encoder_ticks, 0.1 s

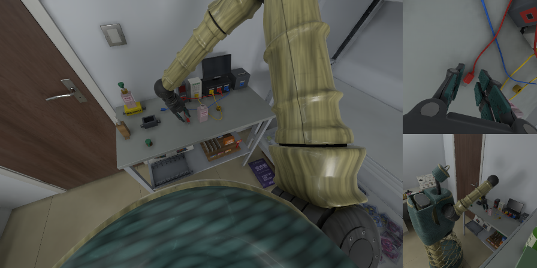R joints 128 15 34 111 -76 -58 -122, 701 -124 50, 12 -33 -94, 26 -90 35, 33. Torso joints 623. Base. Head -20 52. Camera 121 -25 614, 58 -21 -79, -34 -94 0
3504,2214,2434,3307,1186,1393,656,33,623,0,0,2048,1822,2640

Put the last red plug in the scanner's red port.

3475,2300,2453,3287,1226,1438,638,33,623,0,0,2048,1822,2639
